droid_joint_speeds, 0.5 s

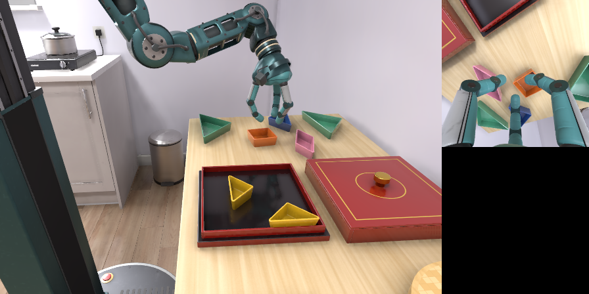R joints -21 21 86 -41 -94 -106, 515 84 967, 5 -1 -100, -51 86 -4, 39, tips 0 -28 153, 24 14 152, -24 14 152. Torso joints 829. Base. Camera 326 -612 1239, 7 89 -46, 100 -8 -1

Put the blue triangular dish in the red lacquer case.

[-0.41, 0.25, -0.63, -0.14, 0.74, 0.02, 0.73, 0.000, 0.000, 0.000, 0.000, 0.000, 0.000, 0.000, 0.000, 0.000, 0.000, 0.000, 0.000, 0.000]
